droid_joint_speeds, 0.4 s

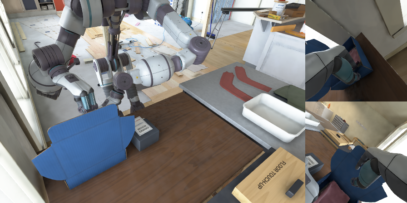R joints 18 32 25 132 48 -82 -9, 568 -407 269, 32 -1 -95, 91 28 31, 20, tips 21 29 153, 22 86 155, 9 54 93. L joints 87 7 -100 103 42 -51 17, 484 -315 66, 24 1 -97, -4 100 0, 0, tips 21 -42 153, 25 -67 155, 9 -56 79. Torso joints 509. Base. Camera 1116 -518 736, -63 47 -61, 58 82 3

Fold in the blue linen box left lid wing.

[0.32, 0.15, -0.45, 0.01, 0.08, -0.21, -0.03, 0.87, 0.000, 0.001, 0.000, 0.001, -0.003, -0.001, 0.000, 0.002, -0.001, -0.01, 0.00, 0.00, -0.01, 0.00, 0.00, 0.00, 1.00, 0.000, 0.000, 0.000, 0.000, 0.000, 0.000, 0.000, 0.000, 0.000, 0.001, 0.000, 0.000, 0.000]
